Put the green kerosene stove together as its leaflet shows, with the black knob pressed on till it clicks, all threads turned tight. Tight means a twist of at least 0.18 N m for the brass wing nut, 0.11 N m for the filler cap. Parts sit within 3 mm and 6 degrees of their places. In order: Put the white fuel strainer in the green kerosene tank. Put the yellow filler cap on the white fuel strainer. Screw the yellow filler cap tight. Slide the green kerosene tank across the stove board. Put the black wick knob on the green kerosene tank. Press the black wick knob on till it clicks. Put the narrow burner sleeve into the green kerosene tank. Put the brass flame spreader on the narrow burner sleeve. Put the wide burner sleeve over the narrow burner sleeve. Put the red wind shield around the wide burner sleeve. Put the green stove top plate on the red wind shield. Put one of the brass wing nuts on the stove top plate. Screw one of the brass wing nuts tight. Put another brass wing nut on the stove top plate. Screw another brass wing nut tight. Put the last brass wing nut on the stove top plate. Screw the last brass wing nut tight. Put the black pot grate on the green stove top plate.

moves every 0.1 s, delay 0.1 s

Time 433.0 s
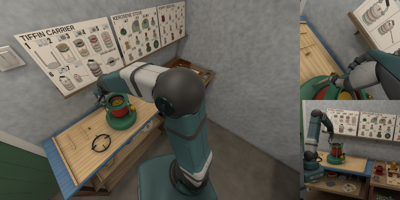C549 R427628359505599509416499554016t547525622i521569625m506544574e512540289

Rt472479503i494520500
Rt476469502i495531500
Rt484472500i498526499
Rt491483499
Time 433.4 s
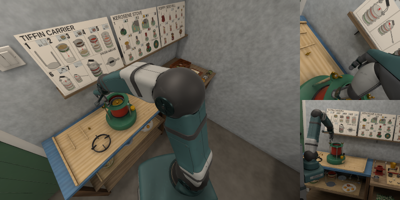C549 R427628359505599509416499554059t521498625i516599626m506544574e512540289

Rt495491498i500507498
Rt497495499
hold
hold
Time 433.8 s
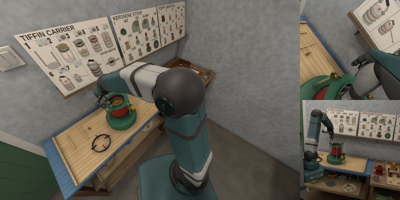C549 R427628359505599509416499554071t515489623i516605624m506544574e512540289

R498499489500498500500t500507501i500494502
R495499479501494499500t500511501i500489501
R486508474503490499500t500515501i500488501
R476521476505487499500t499512500i499489500
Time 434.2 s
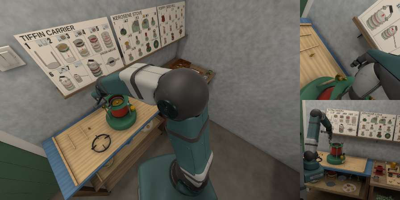C549 R424629353505599512412499548055t516499625i516595626m506544574e511539287

R469534484506486498500t499512500i499488500
R466540490507486498500t500513500i500487500
R464542493507486498500t500506500i500489500
R464543493507486498500t500504500i500495500
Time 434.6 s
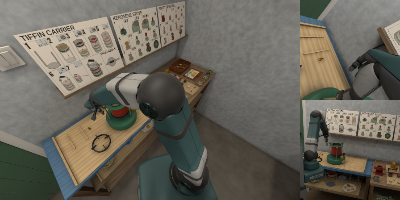C549 R411645348505597522404498528034t515513625i515580625m506544574e499545291

R464543493507487499500t500502500i500497500
R464543493508487500500
R464543494508487500500t500499500
R465543494508487499500t501506499i501492499m500500499
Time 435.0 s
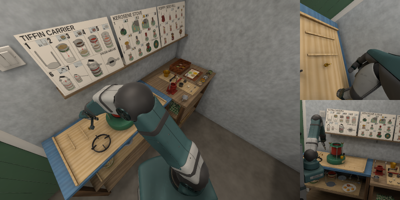C549 R396663346502594533400499510031t515514625i515578625m506544574e484557296

R467541494507488499500t500500499i500499500m499500500
R470536494507490500500t500507499i500494499m500500499
R477528495505492500500t500499500i500504500m500500501
R484519497504495500500i500503500
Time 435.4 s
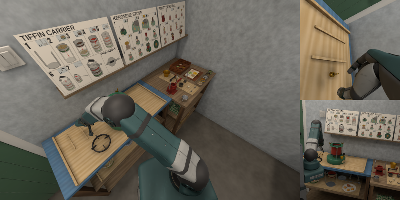C549 R384678344498591542400500495025t515519624i515573625m506544574e473570299

R491509498t500498501
R497503499501499501500
hold
Rm500500499
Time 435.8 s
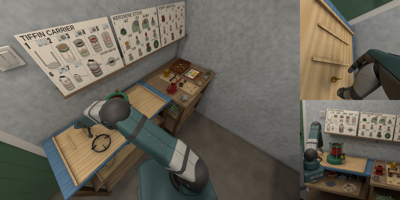C549 R382681344497590543400500492029t515516625i515577625m506544575e471572299

R501500499
R509502495
R517506491
R519509490
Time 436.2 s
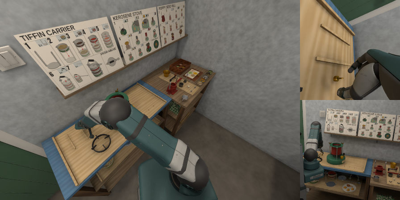C549 R385682342496590543400500492029t515516625i515577625m506544574e472571298

R517512491
R511514496
R506513500
R505509504500501499500
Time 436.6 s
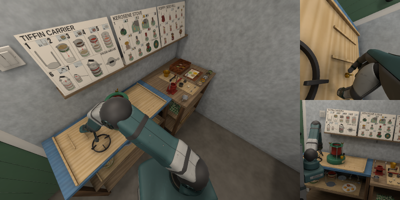C549 R390687340496590544400500492029t515516625i515577625m506544574e472571298

R507503506500502500500
R507500508500502500500
R506499508500502500500
R504499506
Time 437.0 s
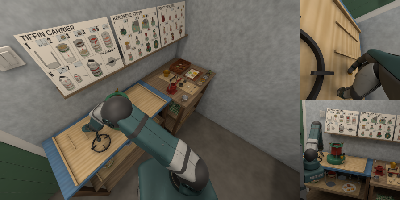C549 R393688343498590543400500495029t515516625i515577625m506544574e473571300

R503498503
R501492501
R497486500
R486484502498501500500
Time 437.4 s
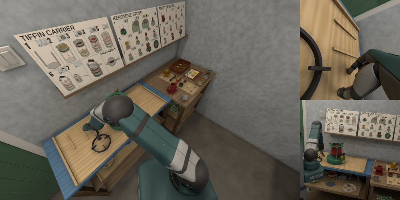C549 R393685344498590543400500495029t515516625i515577625m506544574e474569299

R476486506497502500500
R474491507
R479494505498501500500
R489496502
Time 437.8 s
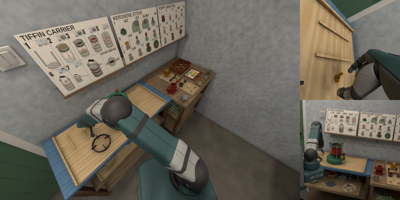C549 R384681346499592540400500497029t515516625i515577625m506544574e472572300

hold
R500500500
hold
R500502500
R501509500
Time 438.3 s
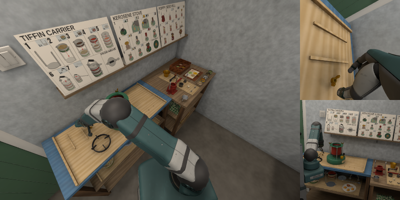C549 R383680346499592540400500497029t515516625i515577625m506544574e472573300

R502516500
R501519500
R500517500
R500510500
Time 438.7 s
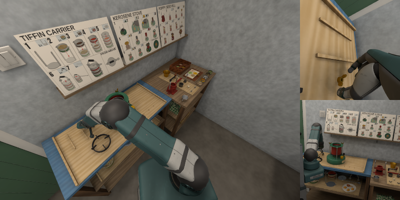C549 R383688346499592540400500498029t515516625i515577625m506544574e469577301

R500503500
hold
hold
Rt500506500i500496501
hold
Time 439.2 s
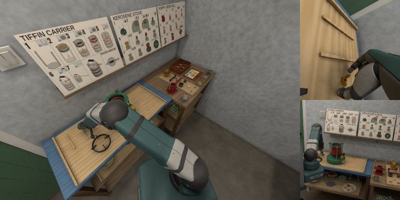C549 R383688346499592540400500497028t515517625i515576625m506544574e469577301

Ri500495500
Rt500505500i500493500
Rt500505500i500493500
Rt500505500i500494500
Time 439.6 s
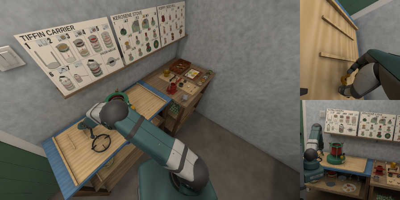C549 R383688346499592540400500497018t515524625i515569626m506544574e469577301

Rt500501499i500497499
Rt500505498i500493498m500500499
Rt501509497i501490497m500500497
Rt501512497i501489497
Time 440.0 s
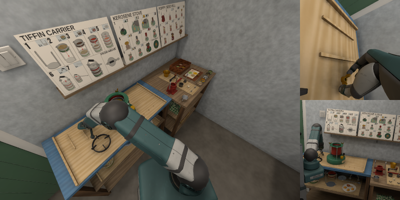C549 R383688346499592540400500497016t515524624i515567625m506544573e469577301

Rm500500497
Rm500500497
Rm500500497
Rt500511498m500500497
hold
R501498500m500500497
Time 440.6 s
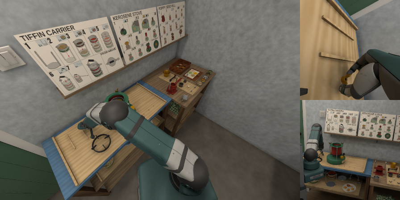C549 R383688346499592540400500497016t515525624i515567625m506544568e469577301

R502488500
R506477500
R518466498500501500500m500501497
R531461497500502500500
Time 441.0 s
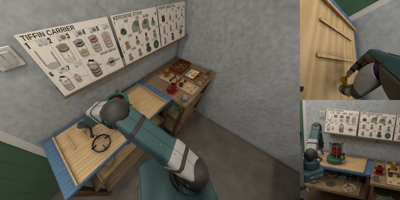C549 R385682346499592540400500498016t515525624i515567625m506544565e473570300

R538458496500502500500
R541457496500503499500
R543456496500503499500
R544455497500503499500
